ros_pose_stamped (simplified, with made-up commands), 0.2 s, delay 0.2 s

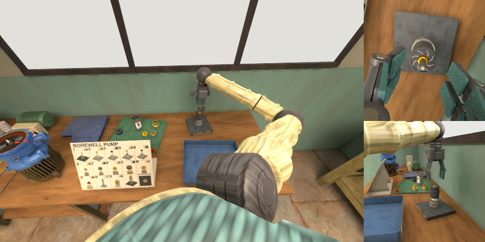R 432 -786 207, 0 0 -100, 63 -77 0, 61. Base. Head -55 45. Camera 96 -86 848, 40 -57 -72, -82 -57 -1
pose: {position: {x: 0.4325, y: -0.7862, z: 0.2075}, orientation: {x: -0.942, y: -0.336, z: -0.003, w: 0.001}}
gripper: {position: 0.0609}
base: {forward: 0.0000, left: 0.0000, turn_left: 0.000}
head: {pan: -0.962, tilt: 0.792}

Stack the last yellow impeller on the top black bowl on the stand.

pose: {position: {x: 0.4861, y: -0.7268, z: 0.2106}, orientation: {x: -0.954, y: -0.301, z: 0.000, w: 0.004}}
base: {forward: -0.0001, left: 0.0000, turn_left: 0.000}
head: {pan: -0.961, tilt: 0.792}
